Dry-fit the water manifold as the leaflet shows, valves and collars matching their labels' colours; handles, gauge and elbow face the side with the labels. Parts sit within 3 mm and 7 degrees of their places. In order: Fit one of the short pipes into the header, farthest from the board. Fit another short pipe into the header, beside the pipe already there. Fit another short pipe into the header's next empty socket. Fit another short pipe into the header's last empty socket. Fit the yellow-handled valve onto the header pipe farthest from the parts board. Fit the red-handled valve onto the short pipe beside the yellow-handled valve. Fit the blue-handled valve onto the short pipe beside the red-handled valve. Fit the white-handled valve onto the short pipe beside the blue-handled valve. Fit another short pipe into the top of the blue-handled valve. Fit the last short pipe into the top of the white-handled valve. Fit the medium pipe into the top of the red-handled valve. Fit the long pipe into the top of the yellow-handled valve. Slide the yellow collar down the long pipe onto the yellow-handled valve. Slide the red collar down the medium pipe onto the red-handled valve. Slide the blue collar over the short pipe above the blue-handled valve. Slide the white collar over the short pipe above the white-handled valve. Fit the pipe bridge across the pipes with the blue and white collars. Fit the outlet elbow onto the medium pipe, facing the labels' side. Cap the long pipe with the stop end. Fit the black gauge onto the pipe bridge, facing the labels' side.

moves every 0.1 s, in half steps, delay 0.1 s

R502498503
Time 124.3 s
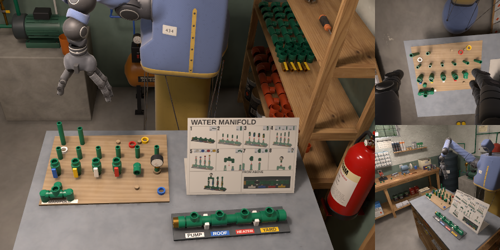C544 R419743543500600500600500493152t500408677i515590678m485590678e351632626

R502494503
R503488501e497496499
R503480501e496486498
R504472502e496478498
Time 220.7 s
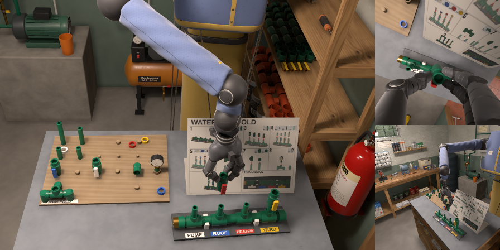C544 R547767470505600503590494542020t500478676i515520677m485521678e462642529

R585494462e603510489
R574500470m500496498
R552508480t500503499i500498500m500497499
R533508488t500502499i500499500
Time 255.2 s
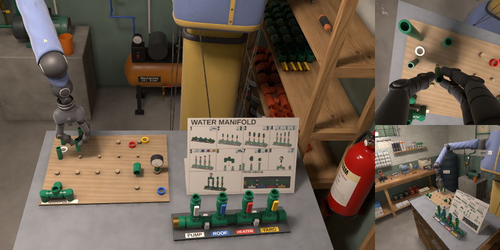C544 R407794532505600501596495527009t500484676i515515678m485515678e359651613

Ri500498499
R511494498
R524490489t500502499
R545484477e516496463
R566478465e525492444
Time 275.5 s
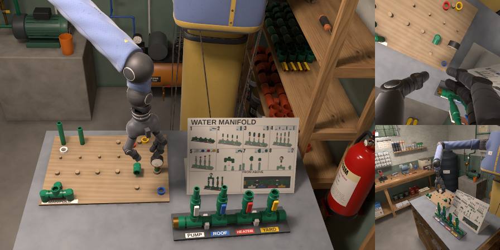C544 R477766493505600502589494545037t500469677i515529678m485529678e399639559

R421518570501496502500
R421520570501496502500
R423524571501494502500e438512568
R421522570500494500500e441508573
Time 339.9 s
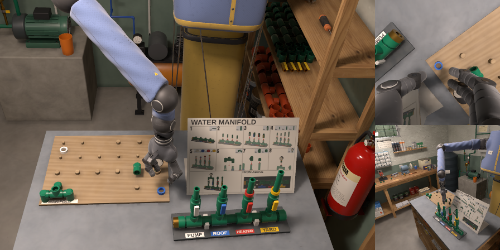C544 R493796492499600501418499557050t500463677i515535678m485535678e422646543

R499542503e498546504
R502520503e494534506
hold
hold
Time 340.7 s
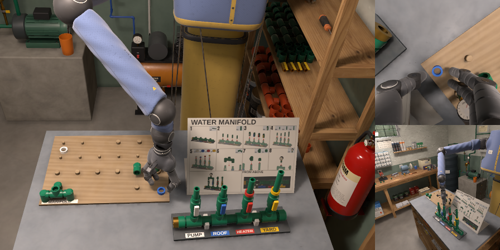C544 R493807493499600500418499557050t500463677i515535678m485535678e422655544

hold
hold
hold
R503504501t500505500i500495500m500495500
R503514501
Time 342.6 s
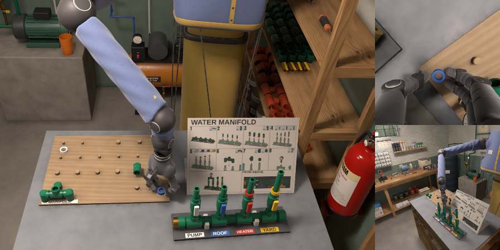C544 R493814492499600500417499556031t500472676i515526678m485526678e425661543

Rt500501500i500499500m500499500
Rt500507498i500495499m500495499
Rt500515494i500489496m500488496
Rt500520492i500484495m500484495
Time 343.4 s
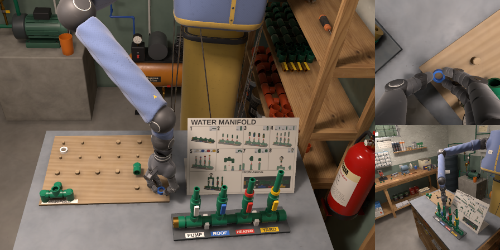C544 R493813492499600500417499556019t500479675i515520677m485521677e425660543

R502466503m500489497
R504464502t500513496i500491497
R503466501m500490497
R503470501t500512496i500491497
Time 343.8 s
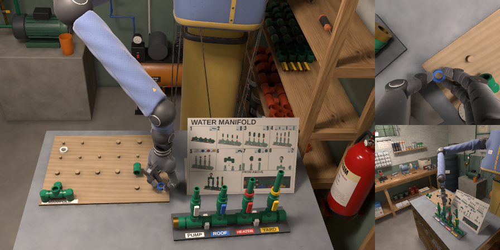C544 R493807492499600500418499557020t500479676i515521677m485521678e423656543

R502476503t500511496i500492498m500491497
R502488503t500509496i500493498m500492497
R501496502t500508497i500494498m500493498
hold
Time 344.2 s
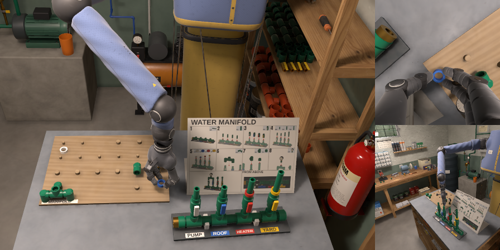C544 R493803492499600500417499556020t500479676i515521677m485522677e422654544

Rm500494498
hold
Rm500493498
hold
R502498503
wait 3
R503480501
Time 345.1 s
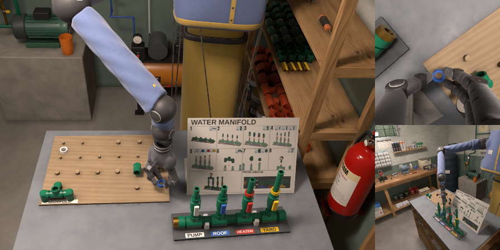C544 R493803492499600500417499556020t500478676i515521677m485522678e422654544

R504462502
R509444499e501468497
R516430494500502500500e504458495
R527422487
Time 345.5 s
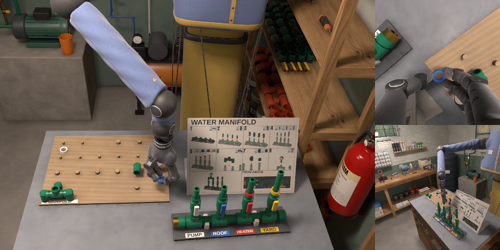C544 R494797492499600500417499556020t500478676i515521677m485522678e421649544

R537422483502502499500
R547426476
R555430470501502502500
R566434465501504502500
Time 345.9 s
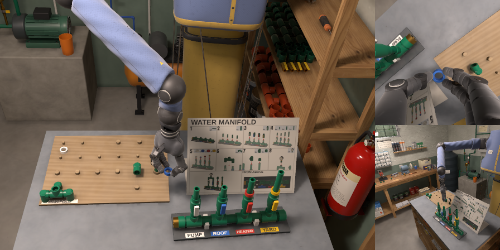C544 R501780488500600500418500558020t500478676i515521677m485522678e424640542

R573438461
R576446459500502500500
R578452458e575484471
R579456456500502500500e574484474
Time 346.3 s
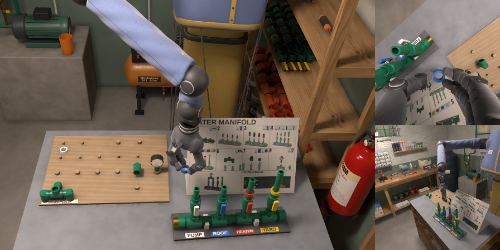C544 R516767479500600501420499560020t500478676i515521677m485522678e437634537

R582458457499504498500e581488474
R582462457
R579466456500502500500
R569474463
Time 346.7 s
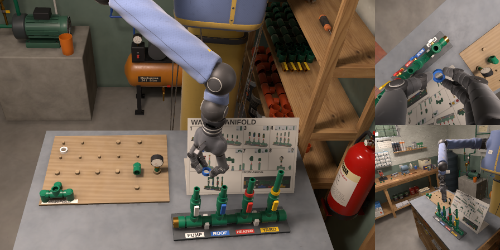C544 R534758469500600501421500561020t500478676i515521677m485522678e455630531

R559482470
R542494479
R528504488
hold
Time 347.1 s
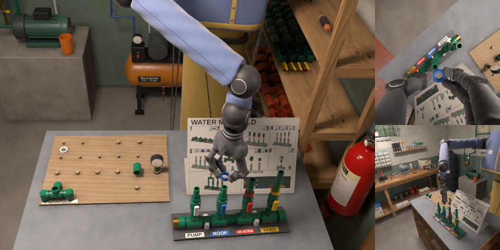C544 R546755462500600502421499562020t500478676i515521677m485522678e469630529

R504500499
R501498502499502498500
hold
hold
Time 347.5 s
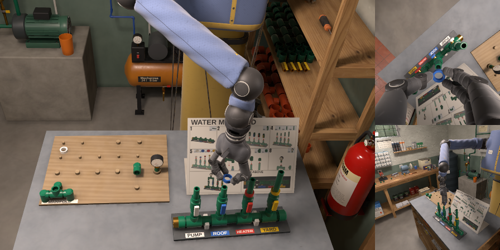C544 R548756461501600501422500562020t500478676i515521677m485522678e470631528

R499502496
R496508491
R494514492
R496516493
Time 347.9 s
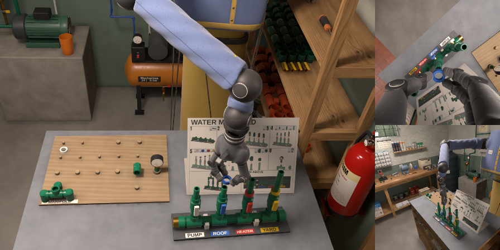C544 R547757459501600501422500562020t500478676i515521677m485522678e471632528

R498516497
R501514502
R502512503
R502514503
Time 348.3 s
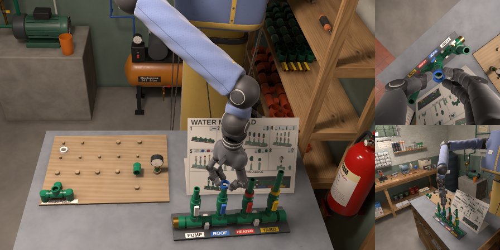C544 R546761458501600501422500562020t500478676i515521677m485522678e471635528

R502522503
R502530503
R501534502
R503536501
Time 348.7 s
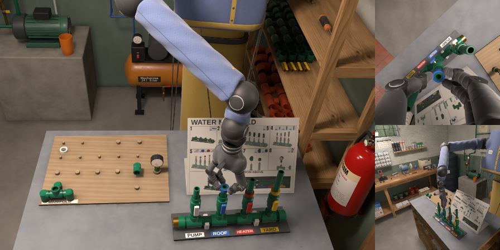C544 R546767459501600501422500562020t500478676i515521677m485522678e472638528

R504528502
R502518503
R502506503
R502500503
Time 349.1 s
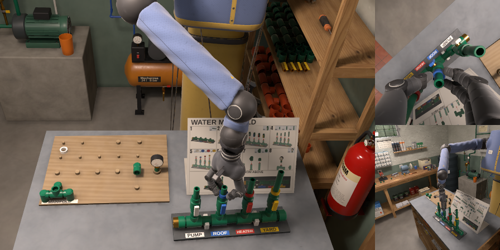C544 R546773458501600501422500562020t500478676i515521677m485522678e473643527

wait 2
Rt500506498i500496499m500494498
R502496503t500502500i500499500m500498500
Rt500499500i500501500m500501500
R501494502t500498500i500502500m500502500
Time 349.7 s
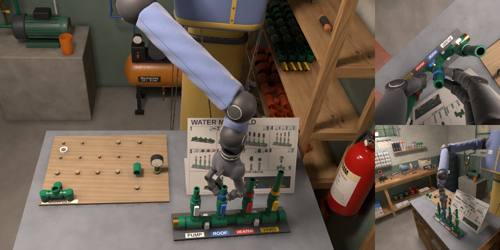C544 R546773458501600501422500562021t500478676i515521678m485522678e473643527

R503486501t500497500i500503500m500504500
R504476502t500496500i500504500m500504500
R502460503t500488500i500512500m500511500
R501444504m500510500
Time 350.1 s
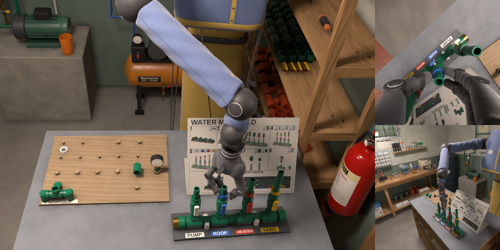C544 R546770458501600501422500562029t500474676i515525678m485526678e472641527

R496436505
R488436508500502500500
R475444517500506500500t500498500
R462460526500508500500
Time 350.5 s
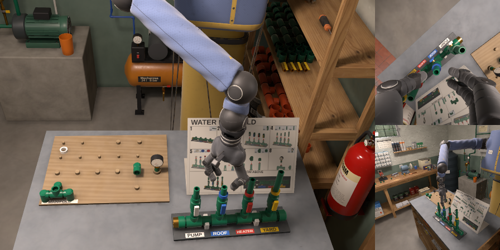C544 R544757459501600500423501563048t500464676i515535678m485535678e468633528

R443476533503514501500e438484515
R430490540503520501500
R419502545501526502500
R412514552500532500500
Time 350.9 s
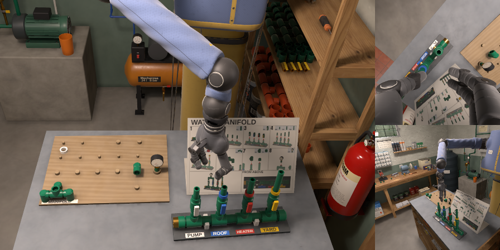C544 R530753467501600500431501573049t500463676i515535678m485535678e453629532

R410522553502534499500
R411526550503532501500
R413530549501534502500e418526536
R414532551501534502500e420520539
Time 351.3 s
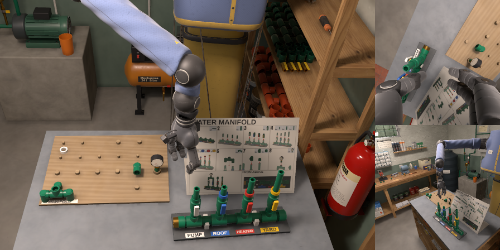C544 R509758477501600500452501588049t500463676i515535678m485535678e431633539

R414530551501532502500
R414528551501534502500
R411530550502534499500
R413530549502532499500
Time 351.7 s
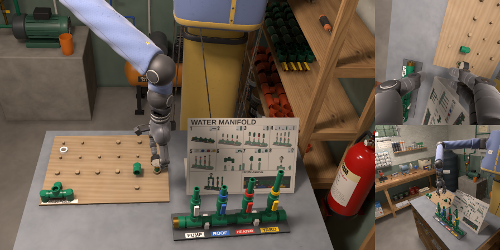C544 R489766488501600500476500597049t500463676i515535678m485535678e413637549

R413530549501534502500
R413530549501534502500e431520556
R412532552501534502500e435516558
R414530551500534500500
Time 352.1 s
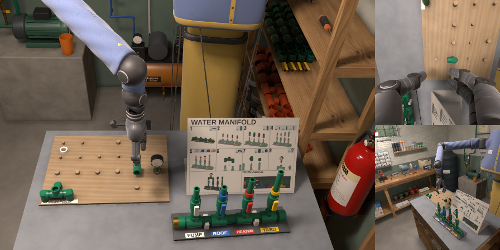C544 R469773498501600500502500600049t500463676i515535678m485535678e396642562

R412530552500534500500
R411528550501532502500
R412530552501532502500
R413530549500534500500e448516569
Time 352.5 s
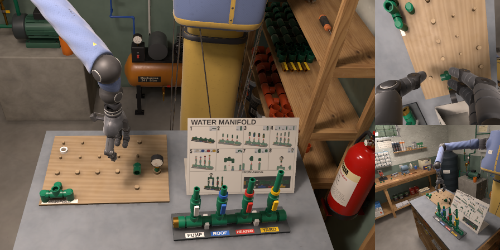C544 R449780509501600500527500596049t500463676i515535678m485535678e381647576

R413530549500534500500
R411530550501534502500
R412530552501534502500
R414530551500532500500e460512573
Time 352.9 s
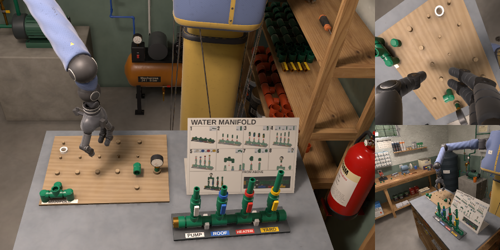C544 R429788520501600500552499586049t500463676i515535678m485535678e370650592

R413530549500534500500
R411530550500534500500
R413534549500530500500
R415534550500528500500
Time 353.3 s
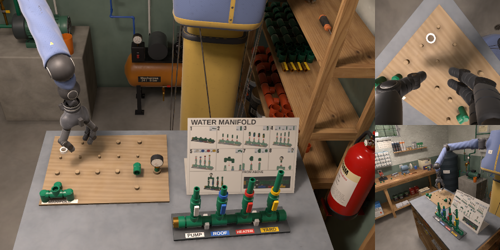C544 R408795530501600501572499569049t500463676i515535678m485535678e361653608

R424534544498522501500e482508548
R433536540499514503500
R453530527
R472526519500502500500
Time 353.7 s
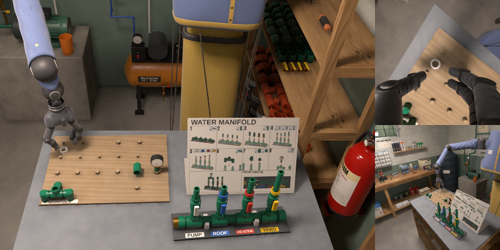C544 R392804539501600501581499559049t500463676i515535678m485535678e357655620

R488514508
hold
hold
hold
hold
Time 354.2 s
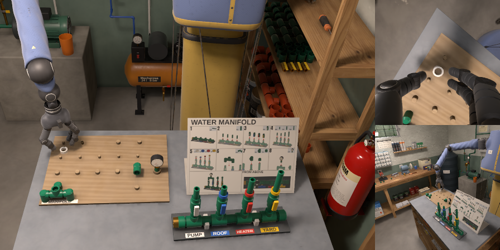C544 R389807540501600501581499558049t500463676i515535678m485535678e356656622

R502504503t500504500i500497500m500496500
R502514503i500496500m500495500
R502518503t500504500
R504518502t500504500i500496500m500496500
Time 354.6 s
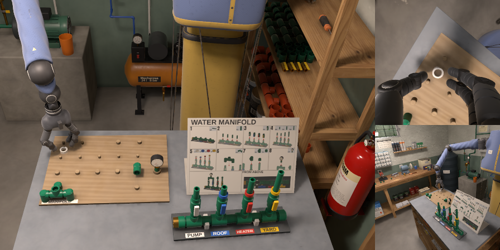C544 R389809541501600501581499558043t500466676i515532678m485532678e356657622

R503516501t500507499i500496500m500495499
R501514502t500502500i500498500m500499500
R502510503t500506499i500495499m500495499
R502506503t500498501i500500501m500501501
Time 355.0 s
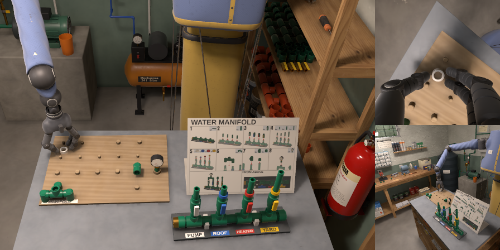C544 R389814541501600501581499558035t500471676i515529677m485528678e357659620

R503500501
Ri500502501
hold
Rt500498501i500501500m500501500
Rt500503501i500496500m500495500
Rt500504500i500495500
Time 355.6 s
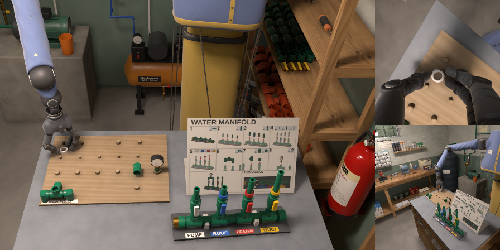C544 R389814541501600500581499558035t500471676i515529678m485528678e357660620

Rt500505500i500495500m500494500
Rt500503500i500499500m500499500
Rt500513496i500491497m500491497
Rt500523491i500483494m500483494
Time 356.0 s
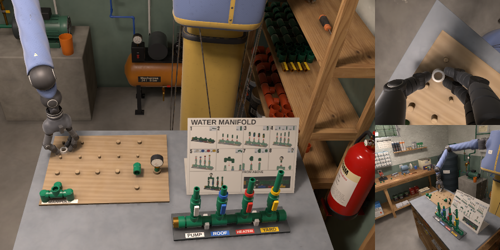C544 R389814540501600500581499558027t500474677i515524678m485523678e357660620

Rt500525489i500480493m500480493
Rt500517493i500486495m500486495
Rt500511496i500490497m500490497
R501490502t500510497i500492498m500492498
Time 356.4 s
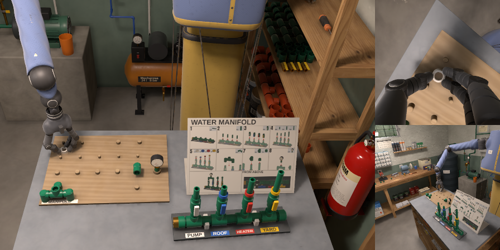C544 R389814541501600500581499558019t500479675i515521677m485520677e357660620

R501482502t500509497i500493498
R501472502m500492498
R502466503t500509497i500493498m500493498
R502464503t500508497i500494498
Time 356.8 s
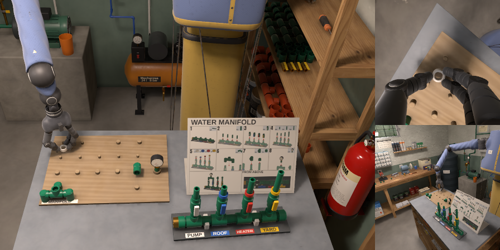C544 R389810540501600500581499558020t500478676i515521677m485521678e356658621

R504464502t500507498m500494498
R503470501i500495499e498488504
R503478501e501490494
R503486501t500507498m500495498
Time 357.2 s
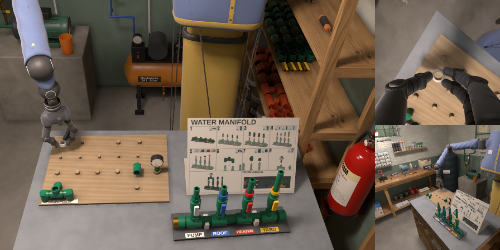C544 R389804541501600500581499558021t500478676i515521678m485521678e355656624

Rt500506498i500496499
Rt500505498m500496499
hold
R504494502i500497499
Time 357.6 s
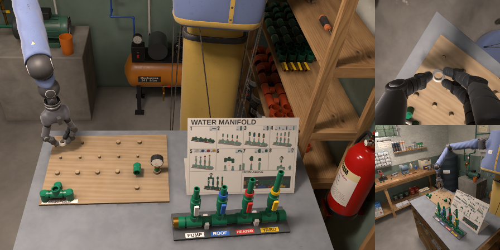C544 R389803541501600500581499558021t500477676i515521678m485521678e355655624

R507480500
R514464493i500496499
R535454481
R557448467
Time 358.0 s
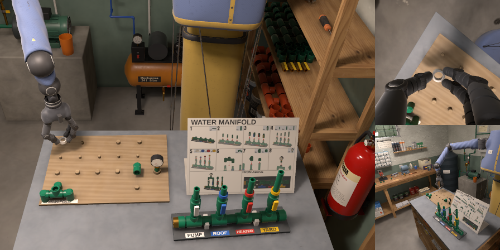C544 R391798539501600500581499558021t500478676i515522678m485521678e355654624

R574448455501500502500m500495498
R584454449e525488430
R587460446
R589462445
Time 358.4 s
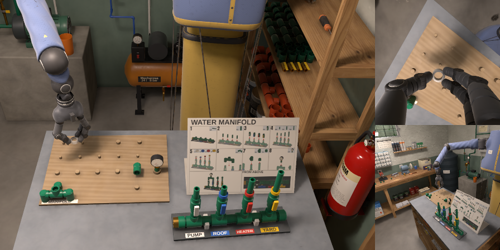C544 R408788529500600500581500558021t500477676i515521678m485521678e359651614

R590466447t500507498i500495498
R590468447
R590468444500498500500e546494418
R589470445e549490422
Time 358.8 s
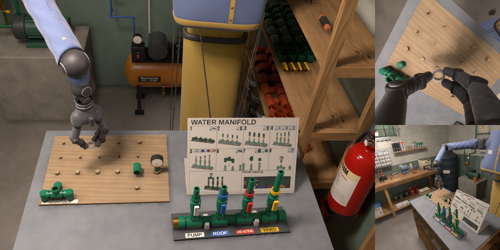C544 R427781517500600501581500558021t500477676i515521677m485521678e367650597

R591470446e551494422
R591470446e554492426
R589468445
R590466444
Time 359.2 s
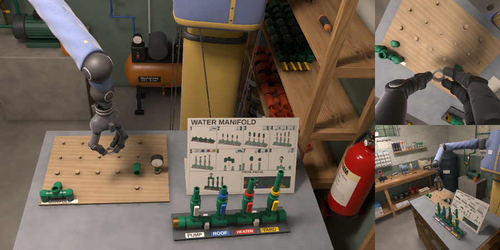C544 R447775504500600501581500559021t500478676i515521677m485521678e379648580

R591470446
R590470447499500503500
R591470446e575484428
R591470446
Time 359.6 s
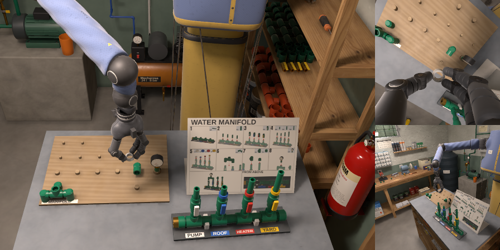C544 R467769492499600501581500559021t500478676i515521677m485521678e393646564

R590468447e580460437
R589470450e589460438
R590466444e592458440
R589470445500498500500e591470446
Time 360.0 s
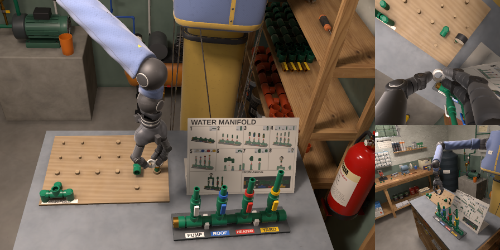C544 R487764480499600501581500559021t500478676i515521677m485521678e412638550

R592468443e592480450
R591476449e593498455
R589470445e595498458
R590476447e599504460
